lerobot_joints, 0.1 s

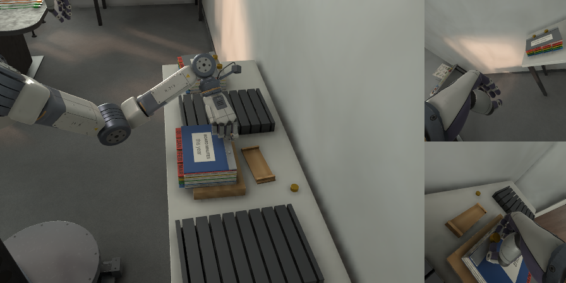R joints 42 -2 24 78 -60 -107 68, 558 -454 96, -1 -3 -100, -33 -94 3, 16, tips 17 25 106, 17 69 108, 7 43 73, -10 40 65, -21 39 58. L joints 44 64 -23 131 53 -89 46, 499 290 283, 17 0 -99, -99 0 -17, 10, tips 15 -35 124, 21 -59 126, 4 -60 125, -12 -60 121, -28 -62 109. Torso joints 650. Base. Camera -104 -1003 818, 56 51 -65, 68 -74 0
{"right_j1.pos": 42.3, "right_j2.pos": -1.7, "right_j3.pos": 23.6, "right_j4.pos": 78.3, "right_j5.pos": -59.6, "right_j6.pos": -106.7, "right_j7.pos": 68.1, "right_grip.pos": 16, "right_thumb_x.pos": 17.5, "right_thumb_y.pos": 25.3, "right_thumb_z.pos": 106.2, "right_index_x.pos": 17.3, "right_index_y.pos": 68.9, "right_index_z.pos": 108.0, "right_middle_x.pos": 6.6, "right_middle_y.pos": 43.1, "right_middle_z.pos": 72.9, "right_ring_x.pos": -10.3, "right_ring_y.pos": 40.4, "right_ring_z.pos": 64.6, "right_little_x.pos": -21.5, "right_little_y.pos": 38.9, "right_little_z.pos": 58.3, "left_j1.pos": 43.7, "left_j2.pos": 63.6, "left_j3.pos": -23.5, "left_j4.pos": 131.3, "left_j5.pos": 52.9, "left_j6.pos": -89.3, "left_j7.pos": 46.3, "left_grip.pos": 10, "left_thumb_x.pos": 14.9, "left_thumb_y.pos": -34.6, "left_thumb_z.pos": 124.3, "left_index_x.pos": 21.4, "left_index_y.pos": -59.1, "left_index_z.pos": 125.7, "left_middle_x.pos": 4.4, "left_middle_y.pos": -59.7, "left_middle_z.pos": 125.1, "left_ring_x.pos": -12.3, "left_ring_y.pos": -60.1, "left_ring_z.pos": 121.1, "left_little_x.pos": -27.9, "left_little_y.pos": -62.3, "left_little_z.pos": 109.1, "t1.pos": 650.2, "forward.pos": 0.0, "left.pos": 0.0, "turn_left.pos": 0.0}

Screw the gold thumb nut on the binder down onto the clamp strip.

{"right_j1.pos": 33.6, "right_j2.pos": 0.4, "right_j3.pos": 21.1, "right_j4.pos": 92.2, "right_j5.pos": -44.5, "right_j6.pos": -97.5, "right_j7.pos": 43.7, "right_grip.pos": 17, "right_thumb_x.pos": 17.4, "right_thumb_y.pos": 25.6, "right_thumb_z.pos": 106.1, "right_index_x.pos": 17.3, "right_index_y.pos": 68.9, "right_index_z.pos": 108.0, "right_middle_x.pos": 6.6, "right_middle_y.pos": 43.1, "right_middle_z.pos": 73.0, "right_ring_x.pos": -10.3, "right_ring_y.pos": 39.9, "right_ring_z.pos": 65.0, "right_little_x.pos": -21.5, "right_little_y.pos": 38.9, "right_little_z.pos": 59.3, "left_j1.pos": 43.8, "left_j2.pos": 63.4, "left_j3.pos": -23.5, "left_j4.pos": 131.4, "left_j5.pos": 52.8, "left_j6.pos": -89.5, "left_j7.pos": 46.4, "left_grip.pos": 11, "left_thumb_x.pos": 15.0, "left_thumb_y.pos": -34.3, "left_thumb_z.pos": 124.3, "left_index_x.pos": 21.4, "left_index_y.pos": -59.3, "left_index_z.pos": 125.8, "left_middle_x.pos": 4.4, "left_middle_y.pos": -59.8, "left_middle_z.pos": 125.2, "left_ring_x.pos": -12.4, "left_ring_y.pos": -60.4, "left_ring_z.pos": 121.2, "left_little_x.pos": -28.3, "left_little_y.pos": -62.8, "left_little_z.pos": 109.3, "t1.pos": 650.0, "forward.pos": 0.0, "left.pos": 0.0, "turn_left.pos": 0.0}
